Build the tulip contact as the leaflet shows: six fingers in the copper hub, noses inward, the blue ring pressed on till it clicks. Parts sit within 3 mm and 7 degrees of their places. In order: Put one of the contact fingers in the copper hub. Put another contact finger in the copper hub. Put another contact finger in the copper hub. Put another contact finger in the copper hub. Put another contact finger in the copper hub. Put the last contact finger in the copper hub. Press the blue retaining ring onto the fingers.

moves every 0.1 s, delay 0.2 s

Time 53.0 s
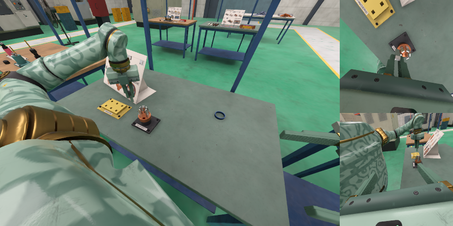C547 R551551267407519531531493595110e594596205 L459582348500600500599500515011e395547321

L512528489499508499500
L504534495500504499500
L501534498
L500525499500501500500
L500513499
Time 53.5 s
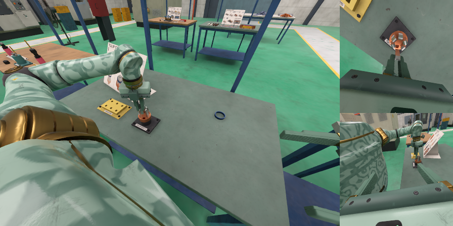C547 R551551267407519532531493595110e594596204 L466597342501600500600499500011e396547323

L500505500
hold
hold
L500499499
hold
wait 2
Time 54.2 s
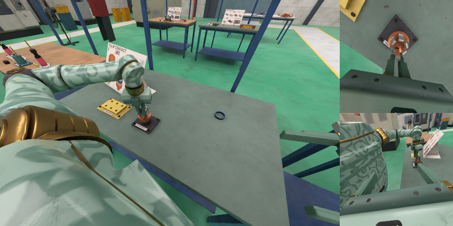C547 R551551267407519532531493595110e594596204 L466600342500600500600500500011e396548323

L500500501
L499503501
L499505500500499499500
L500507500
L500508500
L500508499
L500507499
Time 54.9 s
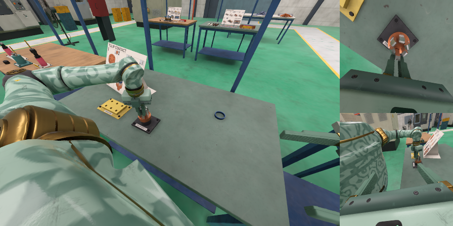C547 R551551267407519532531493595110e594596204 L466603343501600499600499501011e396548322

L499504500
L500502500
hold
hold
L500502499500500500516
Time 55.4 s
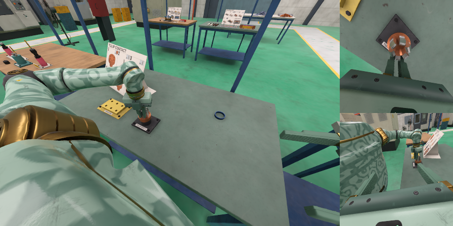C547 R551551267407519532531493595110e594597205 L466606343501600500600499501011e396548323

hold
hold
hold
L499499500
L499496500
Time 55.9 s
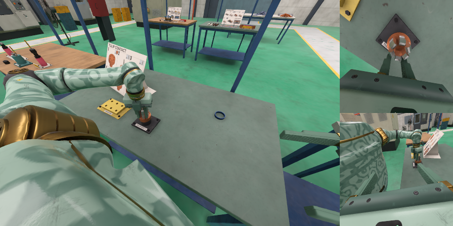C547 R551551267407519532531493595110e594596204 L466606343501600500600499501027e396548322

L500492500
L500484499
L500476499
L500468500
L500461500
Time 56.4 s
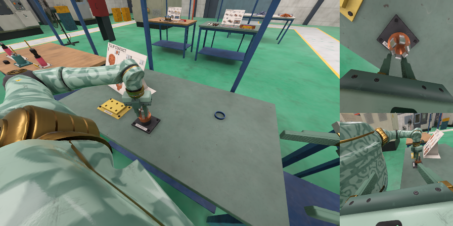C547 R551551267407519532531493595110e594596204 L466599343501600500600499501027e396548322

L501451500
L501444500
L500439500
L500441499
L500454499
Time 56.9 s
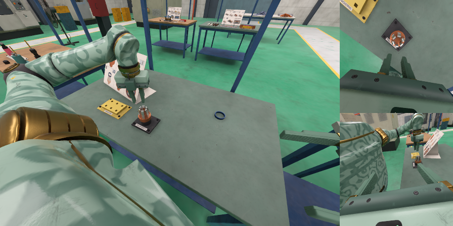C547 R551551267407519532531493595110e594597204 L466576343501600500600499501027e399542326

L500470499
L500476500
L500478500
L500478500
L500477500
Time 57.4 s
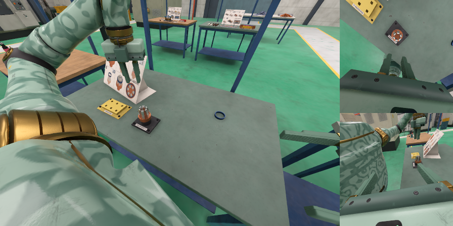C547 R551551267407519532531493595110e594597204 L466555343501600500600499501027e404534330

L500475500
L499475500
L499482499
L499492499
L500497500
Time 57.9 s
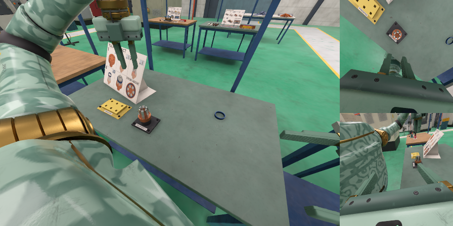C547 R551551267407519532531493595110e594597205 L466542343501600500600499500027e405524329

L500499500
hold
hold
hold
L499500501500500499500
L499502504500500498500
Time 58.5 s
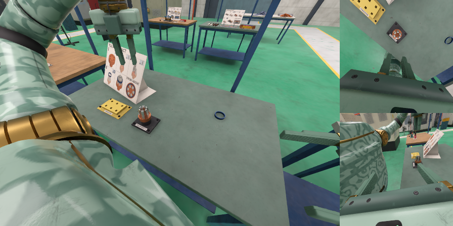C547 R551551267407519532531493595110e594596204 L466541343501600500600499501027e405523329

L498503507500500497500e496505498
L497505511499500495500e494508497
L496507514499500494500e494513498
L496510517499501492500e495518499
L499513519499502491500
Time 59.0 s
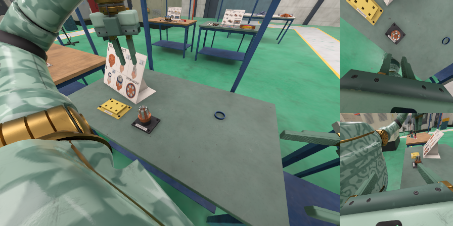C547 R551551267407519532531493595110e594597204 L465543347507600499600493501027e403528328

L502516521499502490500
Re501500500 L505519523498502489500e501528503
L511522524498503488500e505531505
L519525525499505487500e512533509
L526528523499506487500e516533510
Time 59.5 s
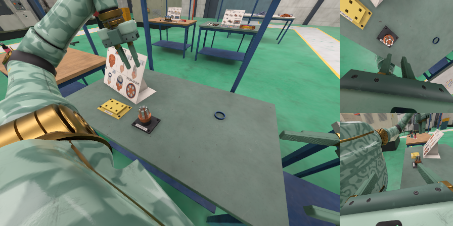C547 R551551267407519532531493595110e594596204 L466552358526596494596474497027e403542330

L536528521499507487500e521531512
L545526518499508489500
L554524514500509490500
L563521510502510491500e540519517
L570517505504512492500e544511517
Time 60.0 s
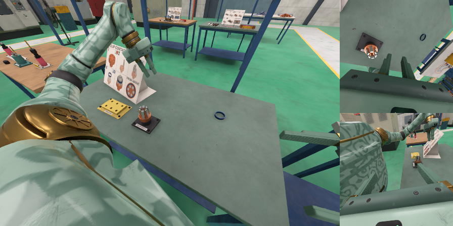C547 R551551267407519532531493595110e594596204 L489568370547587485586451484027e417558337

L573510501506513493500e548504517
L575505496508513495500e550497515
L573500491510513497500e549491512
L571497487511512499500e549483510
L564495486513511501500e547478507
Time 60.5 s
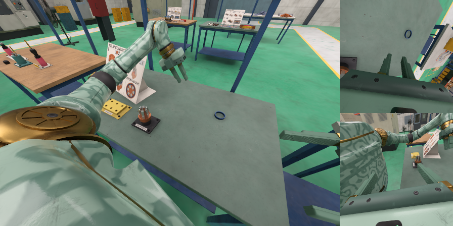C547 R551551267407519532531493595110e594596204 L525574370551584481574446461027e444558346

L557494486514510502500e543476503
L550493487515509503500e540473500
L542491489516507504500e536470498
L536490492517506505500e532470495
L530489495516505505500e530471493
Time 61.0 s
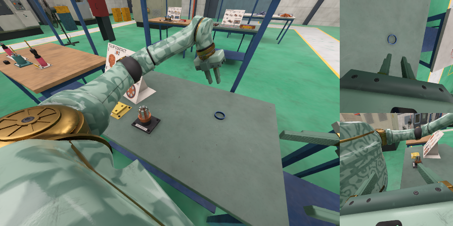C547 R551551267407519532531493595110e594597204 L557571363544590493566463435027e468543347

L524487498515504504500e524473492
L519487500515503503500e520476492
L515487502513502502500e515479492
L511488502511501502500e512483493
L508490502509501502500e509487494
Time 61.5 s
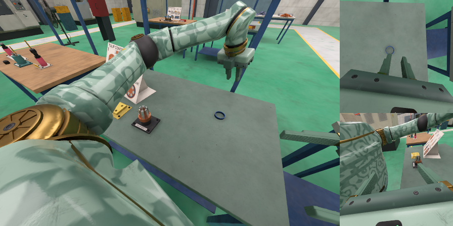C547 R551551267407519532531493595110e594596204 L572565362537591518562491422027e481529343

L505493502506501501500e506491496
L503495501503501500500e501492497
L500498500501500500500e501497499
hold
hold
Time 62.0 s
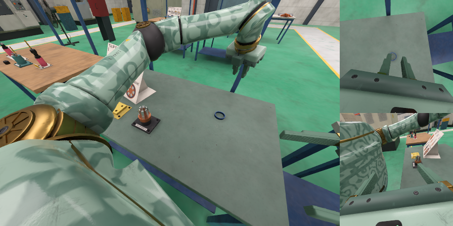C547 R551552267407519532531493595110e594597204 L575562363535590527561500421027e484525341

hold
hold
hold
L499500499
hold
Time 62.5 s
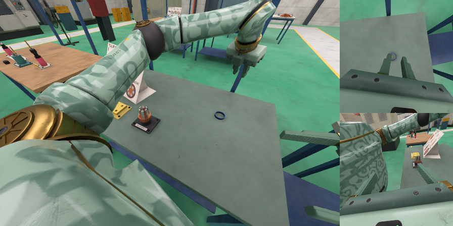C547 R551551267407519532531493595110e594596204 L575561363535590527561500421027e484524341

hold
L499500499500500500528
L500503499
L500508500500500500539
L500521500
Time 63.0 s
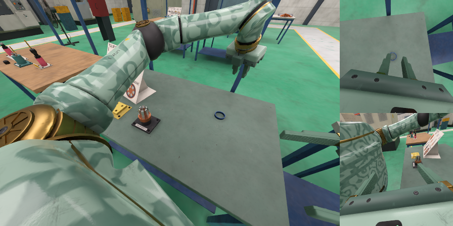C547 R551551267407519532531493595110e594596204 L574562362535590526561500421055e484525341

L499535500
L499548500
L499554500501500500500
L500556499
L500557499
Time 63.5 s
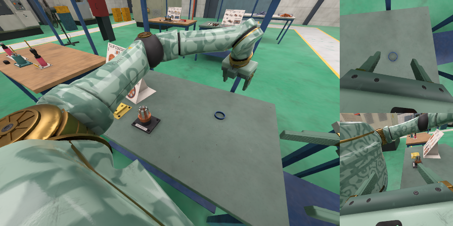C547 R551551267407519532531493595110e594596204 L574580362535590527561500421084e483536343

L499555500
L499553500
L499542500
L499531499
L499516499
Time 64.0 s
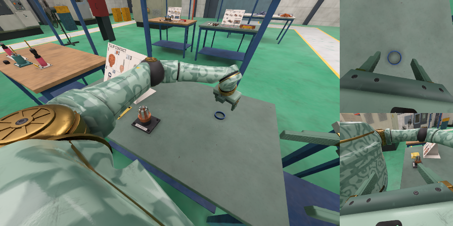C547 R551551267407519532531493595110e594596204 L574610362535590527561500421084e483552342

L500506499
hold
hold
hold
hold
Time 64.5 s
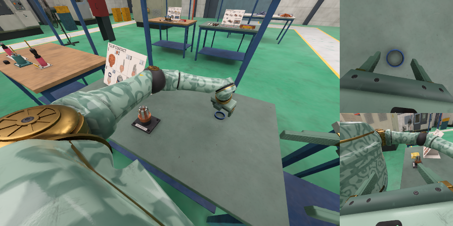C547 R551551267407519532531493595110e594596204 L574616362535590527561500421084e484555342

hold
L500499501
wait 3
L500501500
L500504500
L500509500
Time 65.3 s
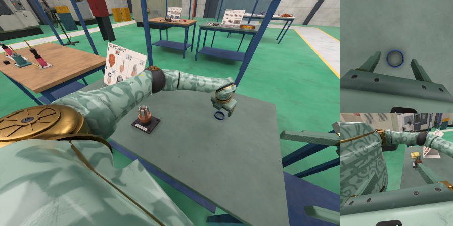C547 R551551267407519532531493595110e594596204 L575617363535590527561500421084e484555342

L501514500500501501488
L500517499
L500516499
L499511500
L499506500
